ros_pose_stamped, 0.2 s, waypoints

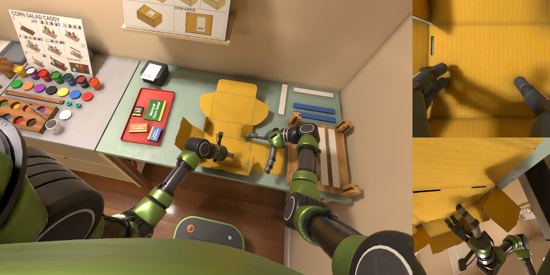R 481 -122 60, -54 65 -54, -83 -50 24, 126, tips 0 -103 127, 12 101 129, -12 101 129. L 478 38 21, 44 0 -90, -9 -100 -4, 99, tips 0 59 145, 12 -57 147, -12 -58 146. Base. Camera 93 13 891, 45 10 -89, 21 -98 0
right_pose: {position: {x: 0.4807, y: -0.1215, z: 0.0602}, orientation: {x: -0.734, y: 0.482, z: 0.459, w: 0.139}}
right_gripper: {position: 0.1261}
right_thumb: {thumb_x: 0.0000, thumb_y: -0.1029, thumb_z: 0.1267}
right_index: {index_x: 0.0115, index_y: 0.1010, index_z: 0.1295}
right_middle: {middle_x: -0.0115, middle_y: 0.1010, middle_z: 0.1295}
left_pose: {position: {x: 0.4784, y: 0.0376, z: 0.0211}, orientation: {x: -0.973, y: 0.046, z: -0.227, w: 0.010}}
left_gripper: {position: 0.0989}
left_thumb: {thumb_x: 0.0000, thumb_y: 0.0586, thumb_z: 0.1454}
left_index: {index_x: 0.0115, index_y: -0.0566, index_z: 0.1470}
left_middle: {middle_x: -0.0115, middle_y: -0.0582, middle_z: 0.1458}
base: {forward: 0.0000, left: 0.0000, turn_left: 0.000}

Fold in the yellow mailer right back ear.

right_pose: {position: {x: 0.4843, y: -0.1287, z: 0.0912}, orientation: {x: -0.777, y: 0.429, z: 0.429, w: 0.165}}
right_gripper: {position: 0.1259}
right_thumb: {thumb_x: 0.0000, thumb_y: -0.0979, thumb_z: 0.1297}
right_index: {index_x: 0.0115, index_y: 0.0979, index_z: 0.1315}
right_middle: {middle_x: -0.0115, middle_y: 0.0980, middle_z: 0.1315}
left_pose: {position: {x: 0.4781, y: 0.0388, z: 0.0136}, orientation: {x: -0.973, y: 0.047, z: -0.224, w: 0.017}}
left_gripper: {position: 0.0976}
left_thumb: {thumb_x: 0.0000, thumb_y: 0.0575, thumb_z: 0.1461}
left_index: {index_x: 0.0115, index_y: -0.0566, index_z: 0.1469}
left_middle: {middle_x: -0.0115, middle_y: -0.0563, middle_z: 0.1472}
